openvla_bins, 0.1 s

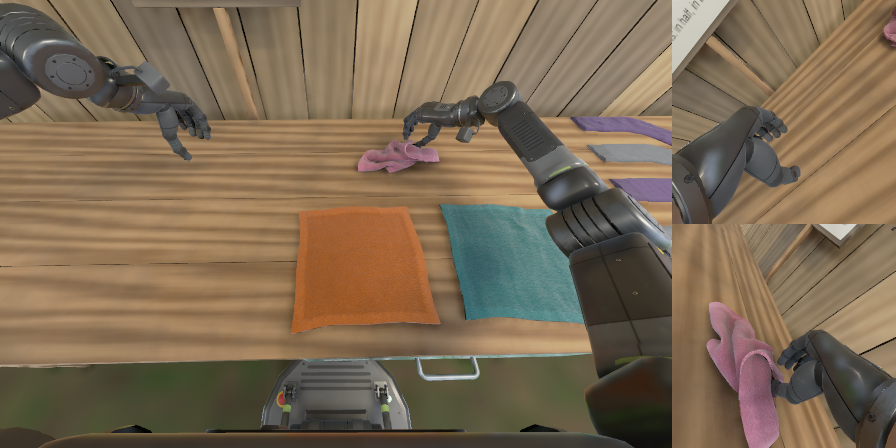R 228 -252 662, -17 29 94, -77 -63 6, 25, tips 15 26 124, 21 66 125, 4 67 125, -13 68 121, -28 70 109. L -302 -172 480, 0 56 83, -17 82 -55, 57, tips 15 -11 124, 21 -83 125, 4 -83 125, -12 -83 121, -28 -85 109. Base. Head 0 47. Camera 1262, 0 -56 -83

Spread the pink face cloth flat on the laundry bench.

127 128 128 126 131 128 50 128 134 126 128 124 127 128 126 127 128 125 128 129 126 128 128 128 128 128 128 128 154 128 128 128 128 128 128 128 128 128 128 128 128 128 128 128 128 128 128 128 128
